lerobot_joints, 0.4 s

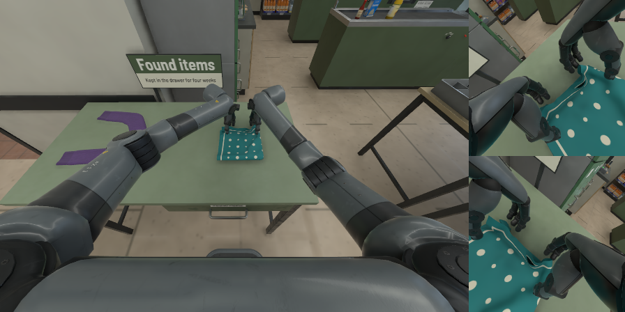R joints 49 13 -25 58 29 -72 22, 709 -104 891, -25 7 -97, 96 15 -24, 63, tips 16 7 123, 27 86 124, 6 86 125, -16 87 121. L joints 64 20 -61 55 58 -59 34, 709 25 891, -24 -4 -97, -94 25 23, 62, tips 16 -7 124, 27 -86 125, 6 -86 124, -16 -87 121. Torso joints 710. Base. Head 0 54. Camera 124 0 1454, 58 0 -81, 0 -100 0
{"right_j1.pos": 48.6, "right_j2.pos": 12.7, "right_j3.pos": -25.4, "right_j4.pos": 57.7, "right_j5.pos": 29.3, "right_j6.pos": -72.4, "right_j7.pos": 21.7, "right_grip.pos": 65, "right_thumb_x.pos": 16.4, "right_thumb_y.pos": 6.8, "right_thumb_z.pos": 123.4, "right_index_x.pos": 27.1, "right_index_y.pos": 85.9, "right_index_z.pos": 124.3, "right_middle_x.pos": 5.6, "right_middle_y.pos": 86.1, "right_middle_z.pos": 124.8, "right_ring_x.pos": -16.1, "right_ring_y.pos": 86.5, "right_ring_z.pos": 121.2, "left_j1.pos": 63.7, "left_j2.pos": 20.0, "left_j3.pos": -61.4, "left_j4.pos": 54.6, "left_j5.pos": 57.5, "left_j6.pos": -59.2, "left_j7.pos": 33.8, "left_grip.pos": 65, "left_thumb_x.pos": 16.5, "left_thumb_y.pos": -7.1, "left_thumb_z.pos": 123.7, "left_index_x.pos": 27.1, "left_index_y.pos": -85.7, "left_index_z.pos": 125.0, "left_middle_x.pos": 5.6, "left_middle_y.pos": -85.9, "left_middle_z.pos": 124.3, "left_ring_x.pos": -16.1, "left_ring_y.pos": -86.6, "left_ring_z.pos": 121.3, "t1.pos": 709.6, "forward.pos": 0.0, "left.pos": 0.0, "turn_left.pos": 0.0, "pan.pos": 0.1, "tilt.pos": 54.3}

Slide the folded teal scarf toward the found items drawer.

{"right_j1.pos": 38.9, "right_j2.pos": 15.5, "right_j3.pos": -24.0, "right_j4.pos": 79.3, "right_j5.pos": 23.7, "right_j6.pos": -77.6, "right_j7.pos": 26.4, "right_grip.pos": 66, "right_thumb_x.pos": 16.6, "right_thumb_y.pos": 6.9, "right_thumb_z.pos": 123.4, "right_index_x.pos": 27.1, "right_index_y.pos": 86.0, "right_index_z.pos": 124.3, "right_middle_x.pos": 5.6, "right_middle_y.pos": 86.7, "right_middle_z.pos": 124.5, "right_ring_x.pos": -16.3, "right_ring_y.pos": 86.6, "right_ring_z.pos": 121.2, "left_j1.pos": 57.4, "left_j2.pos": 31.0, "left_j3.pos": -59.7, "left_j4.pos": 78.6, "left_j5.pos": 47.5, "left_j6.pos": -62.2, "left_j7.pos": 46.3, "left_grip.pos": 65, "left_thumb_x.pos": 16.6, "left_thumb_y.pos": -7.2, "left_thumb_z.pos": 123.7, "left_index_x.pos": 27.0, "left_index_y.pos": -85.9, "left_index_z.pos": 125.0, "left_middle_x.pos": 5.6, "left_middle_y.pos": -86.0, "left_middle_z.pos": 124.3, "left_ring_x.pos": -16.3, "left_ring_y.pos": -86.7, "left_ring_z.pos": 121.3, "t1.pos": 709.6, "forward.pos": 0.1, "left.pos": 0.0, "turn_left.pos": 0.0, "pan.pos": 0.2, "tilt.pos": 54.3}
